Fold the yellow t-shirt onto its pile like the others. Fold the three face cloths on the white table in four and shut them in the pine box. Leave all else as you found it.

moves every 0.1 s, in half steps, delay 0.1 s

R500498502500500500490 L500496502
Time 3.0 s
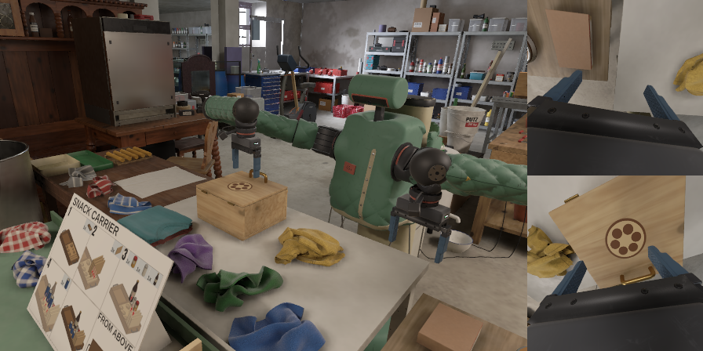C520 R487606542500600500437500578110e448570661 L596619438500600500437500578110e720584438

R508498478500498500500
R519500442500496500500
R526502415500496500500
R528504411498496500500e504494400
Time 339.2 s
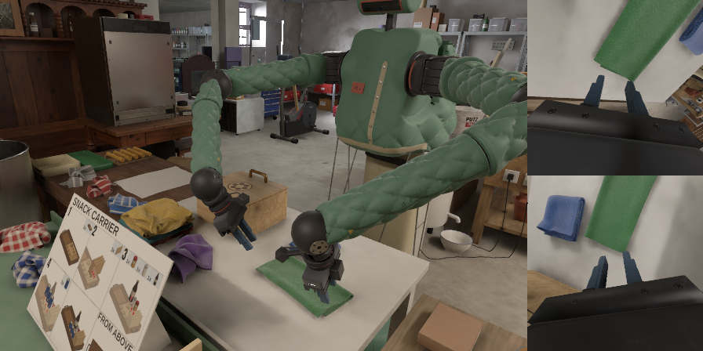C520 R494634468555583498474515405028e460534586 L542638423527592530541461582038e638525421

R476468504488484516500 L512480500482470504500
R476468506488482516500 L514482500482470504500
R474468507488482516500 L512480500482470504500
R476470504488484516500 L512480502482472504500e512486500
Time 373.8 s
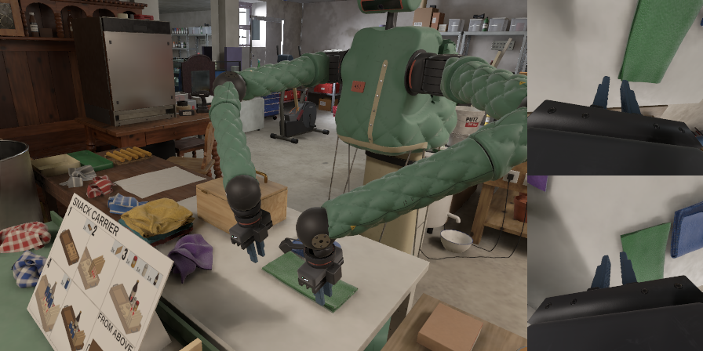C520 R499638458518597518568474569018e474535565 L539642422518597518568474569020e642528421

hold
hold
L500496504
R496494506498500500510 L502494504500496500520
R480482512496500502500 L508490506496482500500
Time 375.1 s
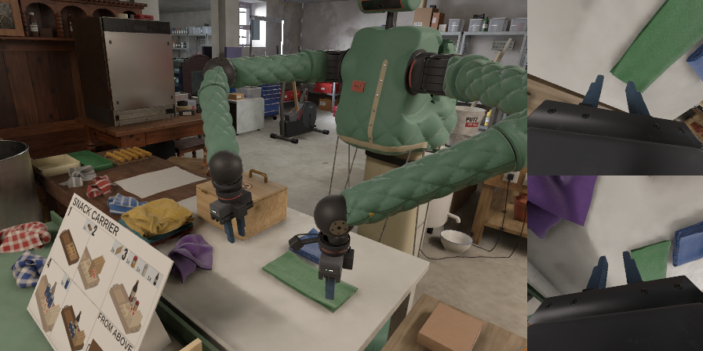C520 R483627466511599511571484568028e465524577 L544637424508598516528482594040e652524420

R460468523494502506500 L514486508494466500500e508500500
R460468523494504504500 L512484506494466502500e506498500
R462472523496502504500 L512486506496466502500
R462478523496500504500 L512496510498466502500
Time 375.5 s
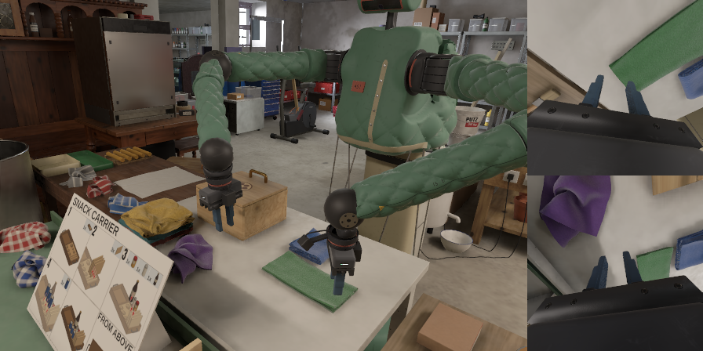C520 R475621471507599507573490567028e460519585 L547635425503599513502487599040e658522420

R460482523496500504500 L510504514500466502500
R458484523496502504500 L508506514502466502500
R460484523 L508508514502466502500
R460484523498500502500 L510508516502466502500e498508500
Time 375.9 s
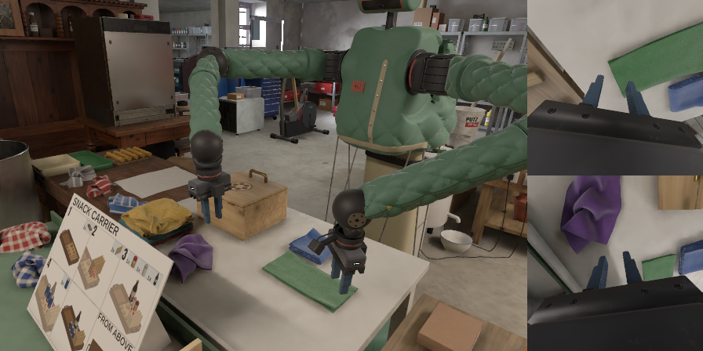C520 R466618475504600504574494567028e457516591 L549637427498599514476486596040e662522420

R460486523496500502500 L510508516502466502500
R462486523496500504500 L508508514502466502500
R460486523 L510508514502464502500
R460484523498500502500 L510508514502466502500
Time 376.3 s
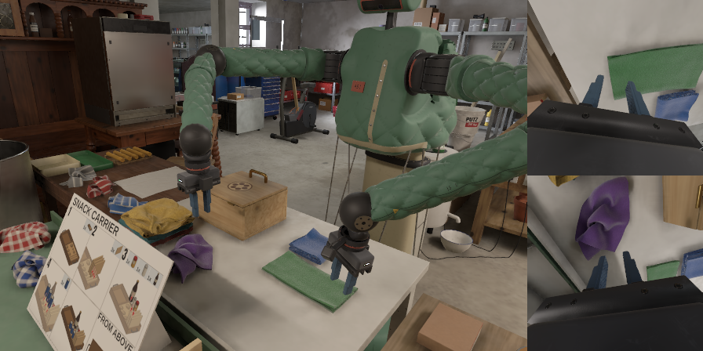C520 R457615479502600502574497567028e454514598 L551639430493599514452484586040e666523421

R460486523496500502500 L510510514502466502500
R460486523496500504500e498500504 L508508514502466504500
R466486519e500502500 L508506514502470504500e498506500
R482488512 L506502508502484502500
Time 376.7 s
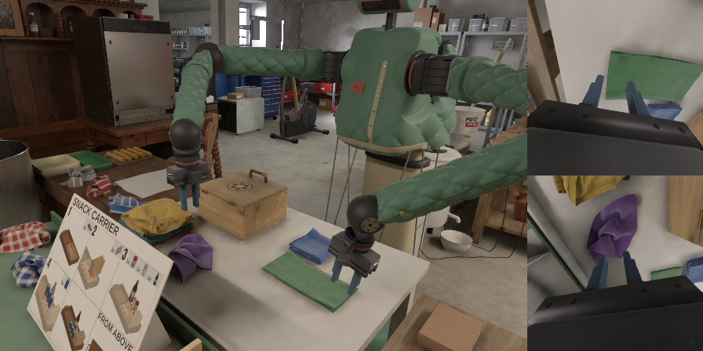C520 R448613484500600500574500567028e452512603 L553642433487598513432482571040e671526421

R494496506 L500496504
hold
hold
hold
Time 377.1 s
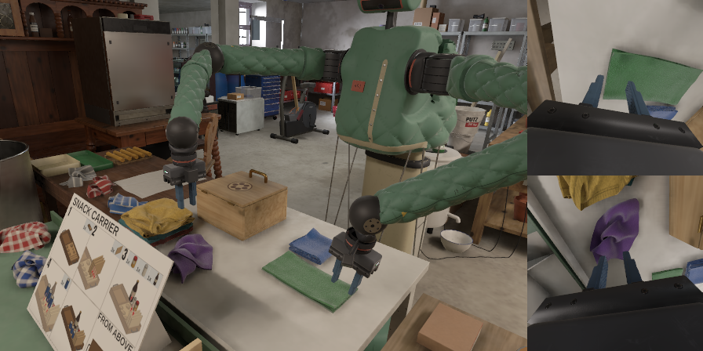C520 R447612484500600500574500567028e452512604 L553642433486598513429481568040e671525421

L500526508
L498554514
L496554512
L494538508
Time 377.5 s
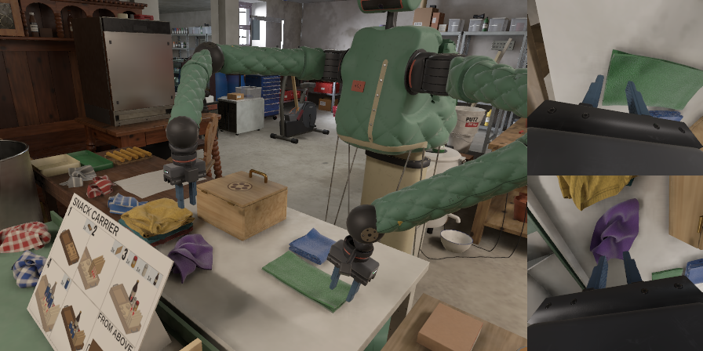C520 R447612484500600500574500567028e452512604 L552650434486598514429481568040e669528421

L498518506
L500502504
hold
hold
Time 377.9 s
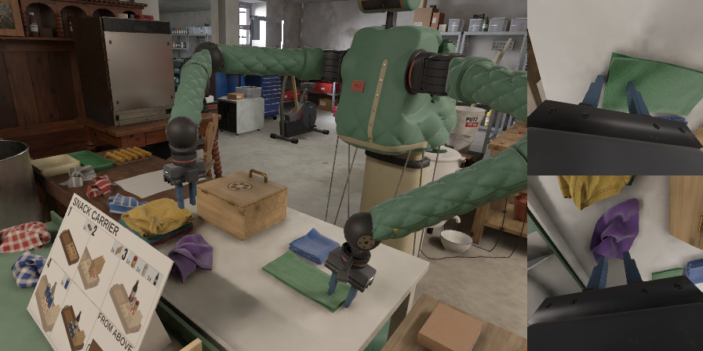C520 R447612484500600500574500567028e452512604 L552654435486598513429481568040e666530421

L502500504500500500497
hold
hold
hold
L502500504500500500497
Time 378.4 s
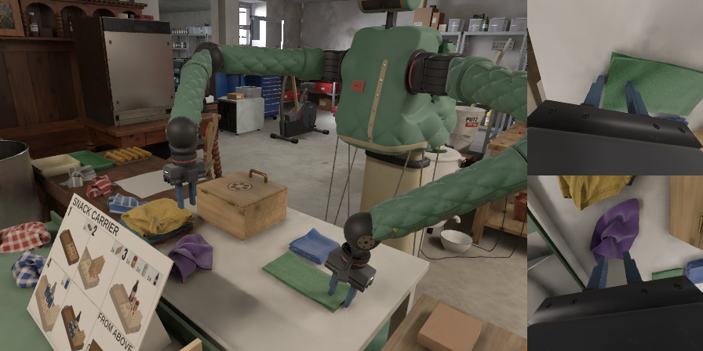C520 R447612484500600500574500567028e452512604 L552654435487598513429481568038e666530421

hold
L500500504500500500497
hold
L500498502500500500497
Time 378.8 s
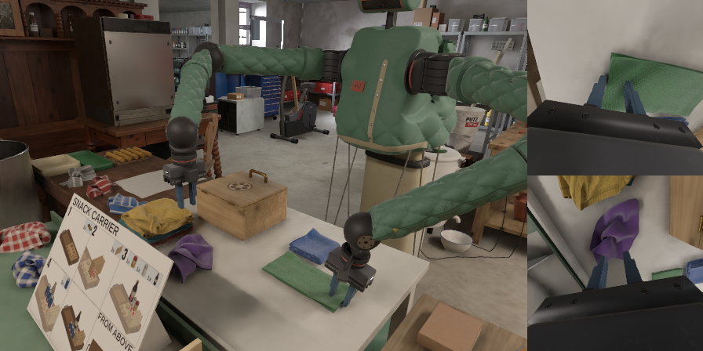C520 R447612484500600500574500567028e452512604 L552654435487598513429482568032e666530421

hold
L502498502500500500497
hold
L502498504500500500497
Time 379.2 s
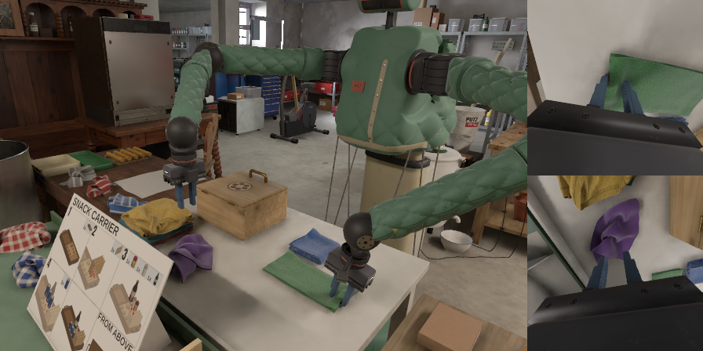C520 R447612484500600500574500567028e452512604 L552654435487598513429481568027e666530421

hold
L502498502500500500497
hold
L502498502500500500497
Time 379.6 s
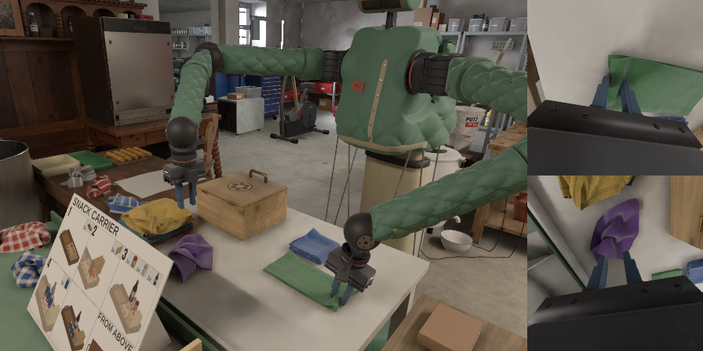C520 R447612484500600500574500567028e452512604 L552654435486598513429481568022e666531421

hold
L500498502500500500497
hold
L502500502498500500497
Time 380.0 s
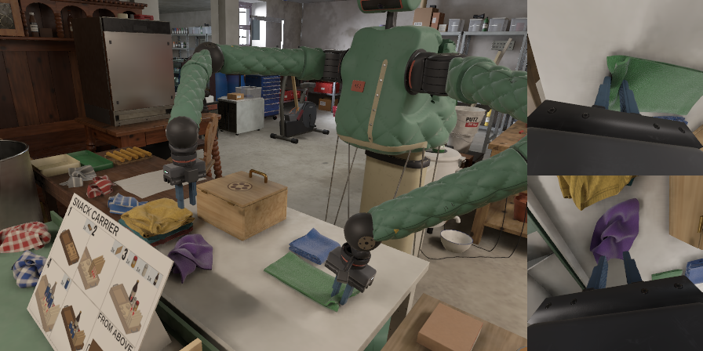C520 R447612484500600500574500567028e452512604 L552654435486598514429480568017e666531421

hold
L502498502500500498497
Le478502498
L502500504498500500497
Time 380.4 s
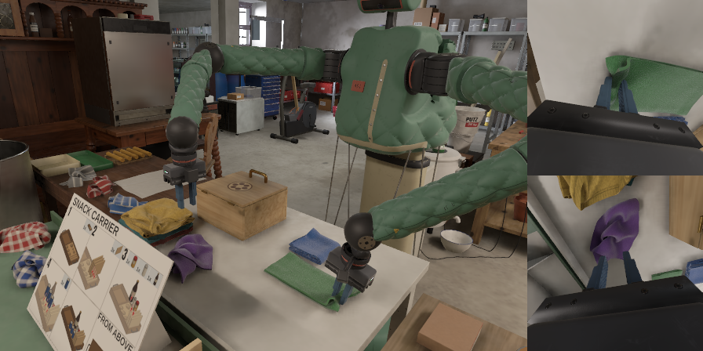C520 R447612484500600500574500567028e452512604 L552654435486598514429481568014e666531421

hold
hold
hold
L500500502500500498494
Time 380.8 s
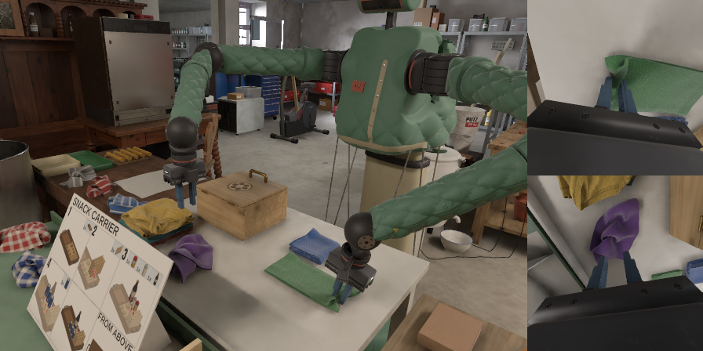C520 R447612484500600500574500567028e452512604 L552654435486598513429481568013e666530421

L500500502500500498494
L502500502500500500495
L502500502500500500495
L502500502500500500495
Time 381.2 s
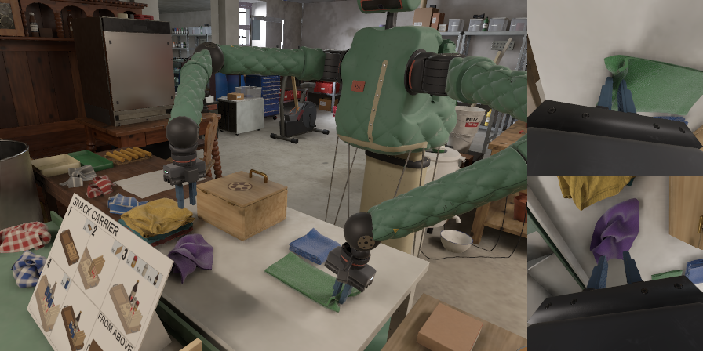C520 R447612484500600500574500567028e452512604 L552654435486598514429481568011e666530421

hold
hold
hold
hold
L494482508496498496500
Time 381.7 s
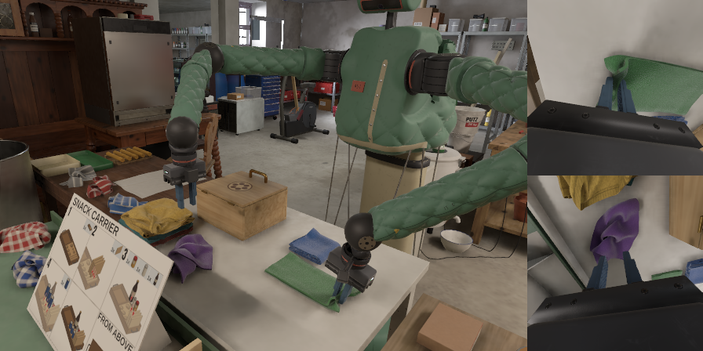C520 R447612484500600500574500567028e452512604 L552654435486598514429480568010e666530421

L486466516494496494500
L480458520492498492500
L480458524492498490500e452484497
L478460524490500490500e448480497
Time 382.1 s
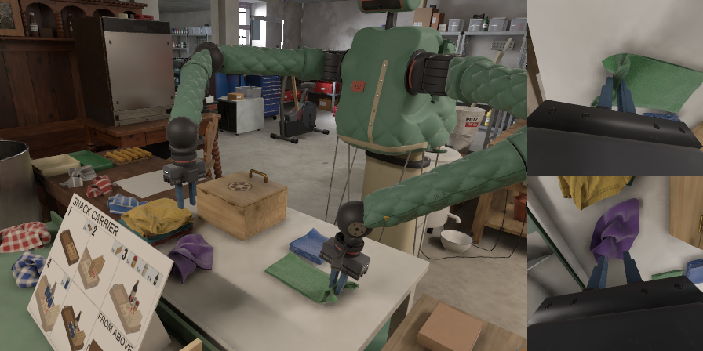C520 R447612484500600500574500567028e452512604 L549648438490599509427486567010e663528421

L478462522490500490500e440484499
L480466522490500488500e442482499
L480468522490500488500
L488480514494500492500
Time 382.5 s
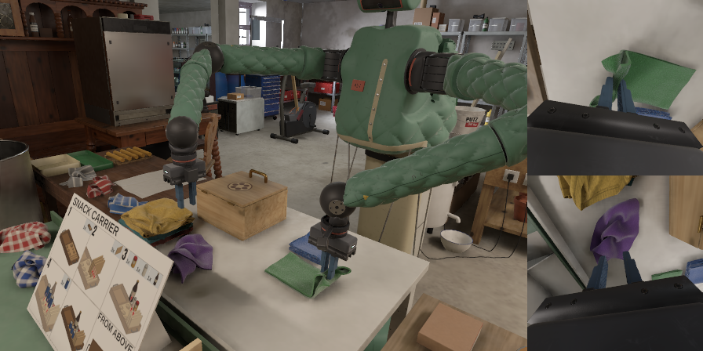C520 R447612484500600500574500567028e452511604 L544640443498600502427497568010e655522420

L496488506
hold
hold
hold
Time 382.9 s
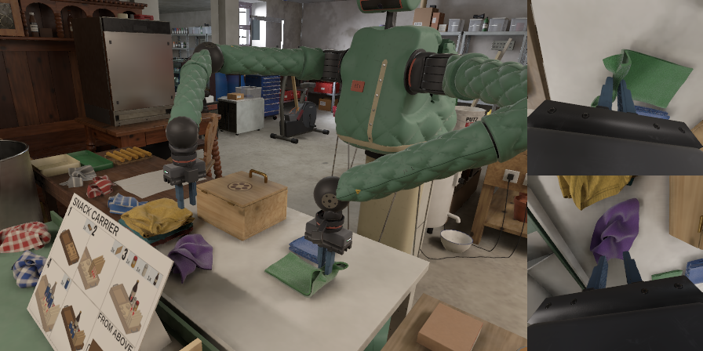C520 R447612484500600500574500567028e452512604 L543639443500600500426500568010e651521420

hold
L498498502
hold
L500498502
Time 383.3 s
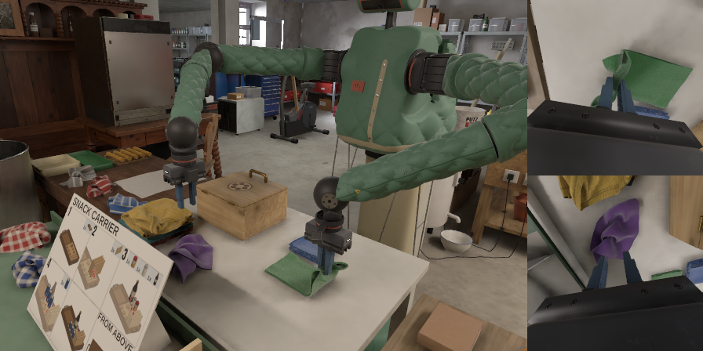C520 R447612484500600500574500567028e452512604 L543639443500600500426500568010e651521420

hold
hold
L490484514494500494500
L477472526488500488500
L471466531486500486500
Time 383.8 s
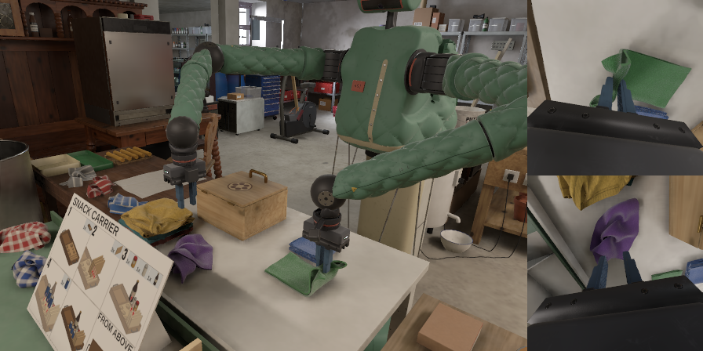C520 R447612484500600500574500567028e452512604 L541637445503600498426503568010e649520420

L471466531488500486500
L471480531488500484500e414488512
L469496533486500484500e398496518
L469506533484500484500e394502522
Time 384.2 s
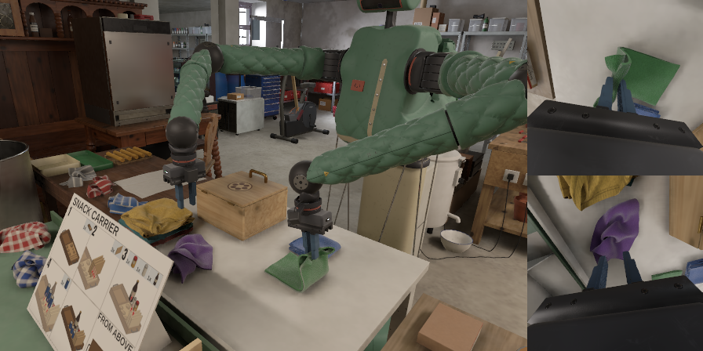C520 R447612484500600500574500567028e452511604 L534632451514598488428518567010e634516422

L469512531484500484500
L469514529486500484500
L473526531486500484500
L475524529486500486500
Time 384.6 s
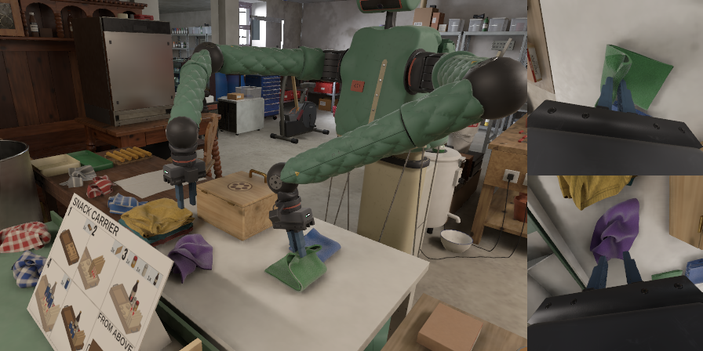C520 R447612484500600500574500567028e452512604 L527636457525594478431534564010e615516426

L475526529488502486500
L473526529490502488500e415526538
L475528527490500490500
L477532526492500492500
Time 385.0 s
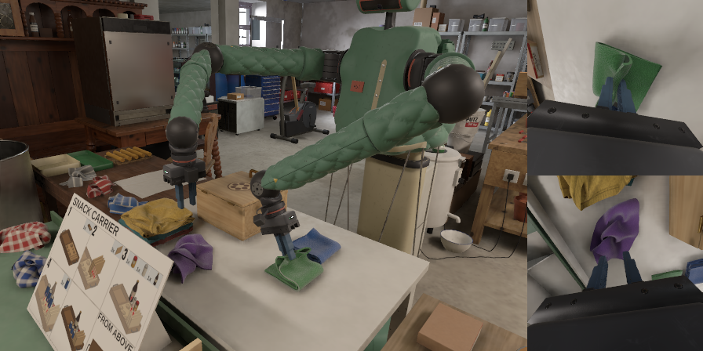C520 R447612484500600500574500567028e452512604 L521643463534589469435546561010e598520433

L480532522494500496500
L488518514496500498500
hold
hold
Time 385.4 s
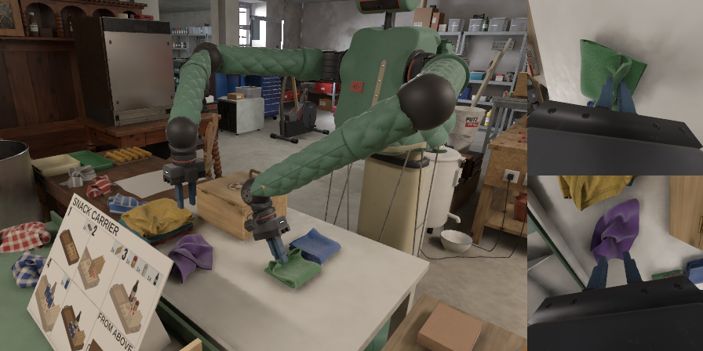C520 R447612484500600500574500567028e452512604 L517649467537586466437550559010e588525438

hold
L502498500
hold
L502498500
L504498498
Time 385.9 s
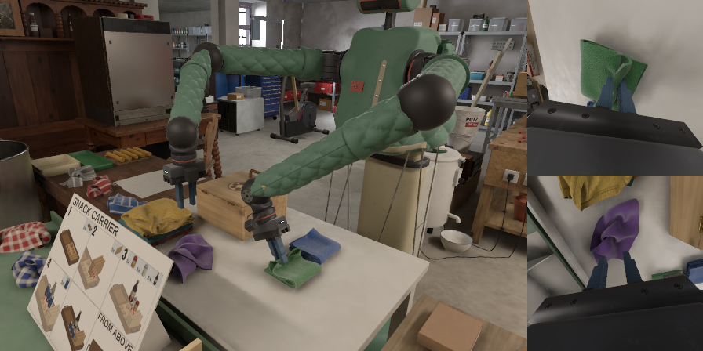C520 R447612485500600500574500567028e452512604 L517649467537586466436550559010e588525438

hold
L502498500
hold
R502496502
L502496502504500504520
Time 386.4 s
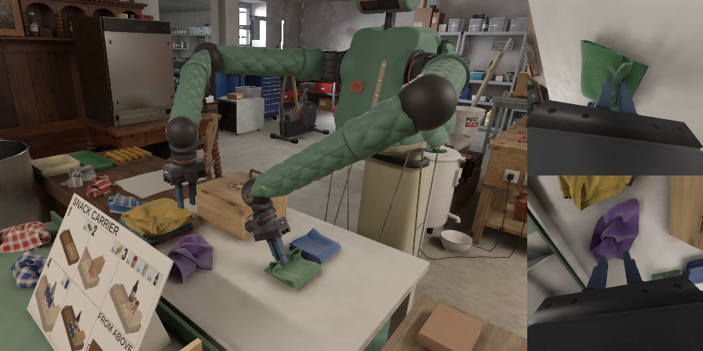C520 R447612485500600500574500567028e452512604 L518649466537586466436550559010e588525438

L502494502512500514500
L502494500514500518500
L502494500508500510500
hold
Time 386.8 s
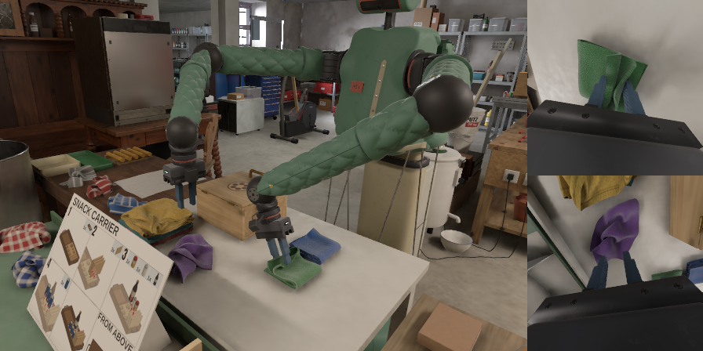C520 R447612485500600500574500567028e452512604 L518648466529592473433540562030e595525434

hold
hold
hold
hold
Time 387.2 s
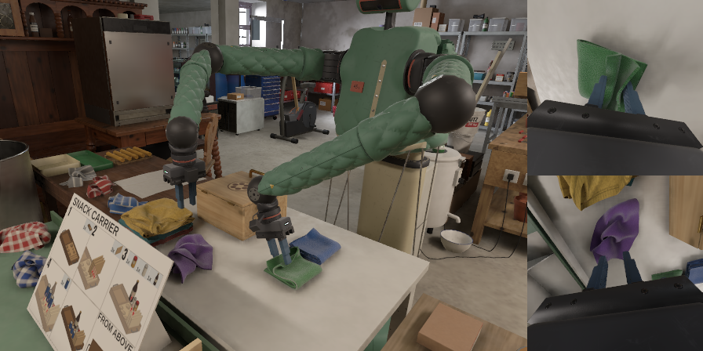C520 R447612484500600500574500567028e452512604 L518648466529592473432540562030e596525434

hold
hold
hold
L502498504
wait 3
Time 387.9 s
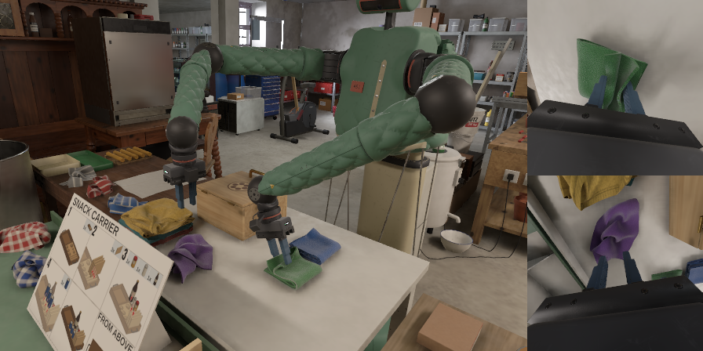C520 R447612484500600500574500567028e452512604 L518648467529592473432540562030e596526434

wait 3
L490496510506500506500e488510506
L480498520510500510500
L478498522508500508500
L478498522504500506500
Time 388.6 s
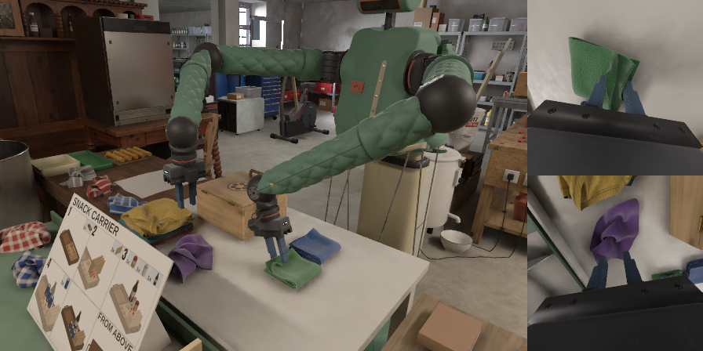C520 R447612484500600500574500567028e452512604 L515648469525594478431534564030e596525434

L478496522502500504500
L480494522
L480492522
L480488522502500502500
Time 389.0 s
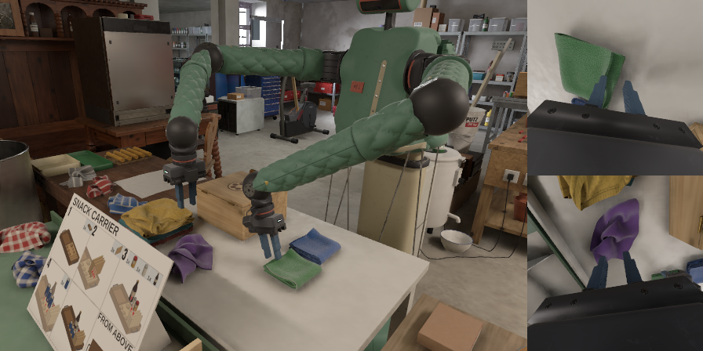C520 R447612484500600500574500567028e452512604 L510648473523595479430531564030e593527435

L482474520504500504500
L486458514504502506500e496490502
L488452504506508508500e502480498
L488456492510514508500
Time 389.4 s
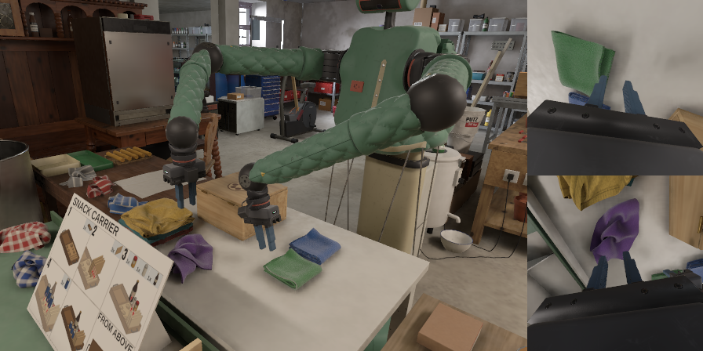C520 R447612484500600500574500567028e452511604 L506642477520596481430527566030e592525436

L488460482512522508500
L488460476512528508500
L489464472512530508500
L489464472512530508500
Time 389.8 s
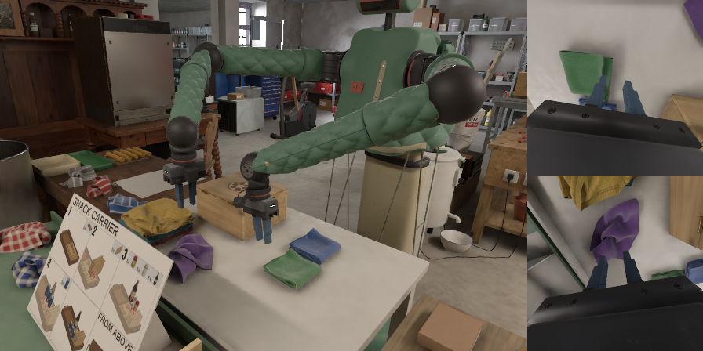C520 R447612484500600500574500567028e452512604 L503633472511599487442517580030e598520433

L487462474512530508500
L489462474512530508500e520502492
L489462474514528508500e520502494
L490464476512526508500e516506494
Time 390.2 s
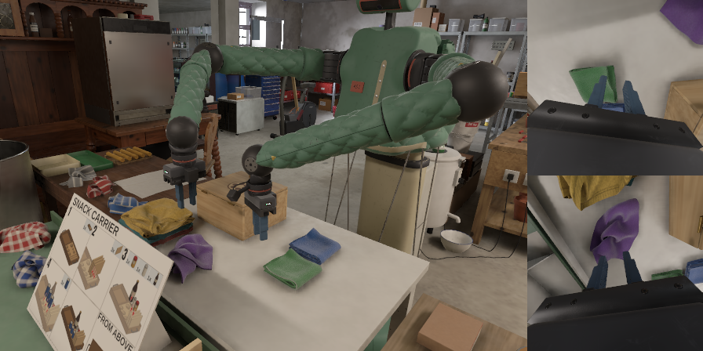C520 R447612484500600500574500567028e452512604 L500626466504600495461506592030e607518429

L494478486508518506500e506510498
hold
hold
hold
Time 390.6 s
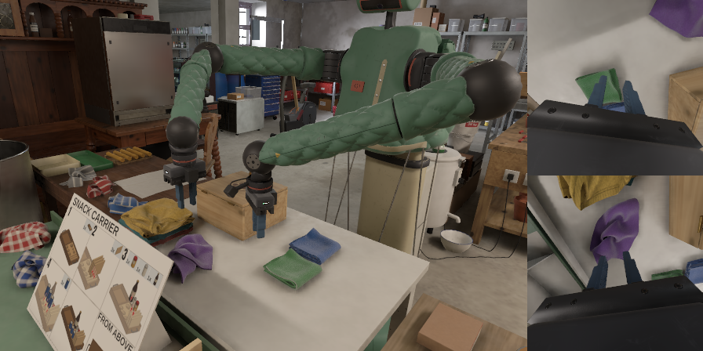C520 R447612484500600500574500567028e452512604 L499622463500600500471500596030e611517428

hold
hold
L500496504
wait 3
R502498506500514500513 L488498496502510502496
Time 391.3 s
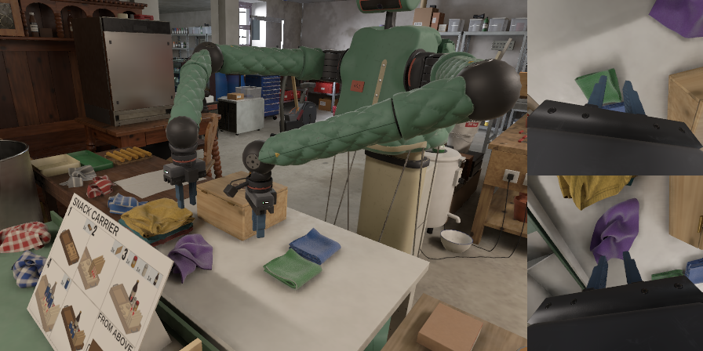C520 R447612484500600500574500567028e452511604 L499622463500600500470500596030e611517428

R502500510500530500500 L474500489506522504500
R502500510498536500500 L468504485508526504500
R502500510498538500500 L468504485508528504500
R502500510500536500500 L468502487506528504500
